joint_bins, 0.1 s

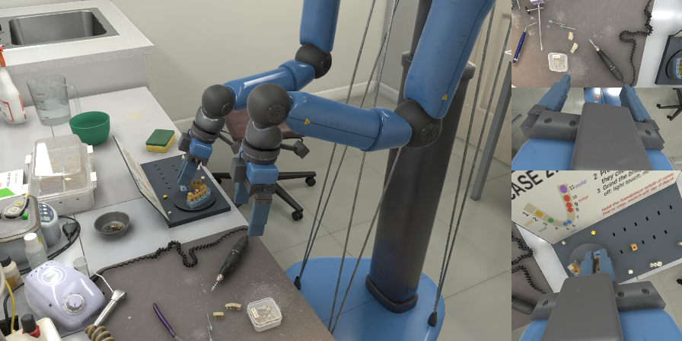R joints -14 -1 94 -14 -72 33, 508 -159 70, 40 -13 -91, -28 -96 2, 13. L joints -8 4 109 0 -102 -3, 482 157 164, 17 -3 -98, -19 -98 0, 94. Torso joints 754. Base. Camera 795 811 716, -38 -76 -53, -89 45 -1

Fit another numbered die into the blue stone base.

128 128 127 127 128 127 24 128 128 128 128 128 128 255 128 128 128 128
